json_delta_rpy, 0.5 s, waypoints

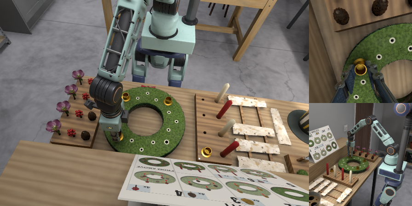R 575 -125 49, 0 0 -100, -100 -4 0, 29. Base. Camera 853 7 716, -56 0 -83, -11 99 7

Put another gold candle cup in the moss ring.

{"arm": {"position": {"x": 0.0, "y": 0.0, "z": -10.0}, "rotation": {"roll": 0.0, "pitch": -0.1, "yaw": 0.0}, "grip": 0.17}}
